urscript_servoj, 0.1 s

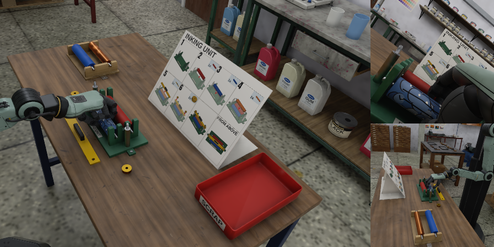R joints 48 -18 120 3 -38 -3, 409 -328 45, 32 -33 -89, 61 -65 45, 32, tips 20 32 148, 31 82 150, 9 83 149, -14 52 67. Torso joints 704. Camera -377 -648 776, 75 4 -66, 16 -98 12
servoj([0.8431, -0.3174, 2.0956, 0.0516, -0.6608, -0.0512])
rq_move(185)
set_thumb([0.020, 0.032, 0.148])
set_index([0.031, 0.082, 0.150])
set_middle([0.009, 0.083, 0.149])
set_ring([-0.014, 0.052, 0.067])
set_torso([0.704])

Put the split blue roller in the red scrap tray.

servoj([0.8433, -0.3166, 2.1056, 0.0516, -0.6708, -0.0524])
rq_move(217)
set_thumb([0.026, 0.082, 0.124])
set_index([0.028, 0.054, 0.140])
set_middle([0.007, 0.059, 0.139])
